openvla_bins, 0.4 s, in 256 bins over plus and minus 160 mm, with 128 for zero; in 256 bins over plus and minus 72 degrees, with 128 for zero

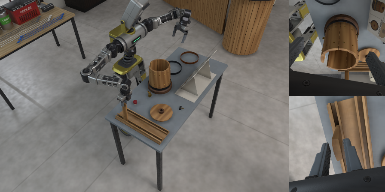R -148 54 1734, -13 64 76, 60 -56 57, 24. L 279 -477 1962, -23 79 57, 54 59 -60, 110. Base. Camera 1499, -6 -68 -73

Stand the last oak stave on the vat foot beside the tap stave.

128 133 133 127 128 128 1 128 128 128 128 128 128 255 128 128 128
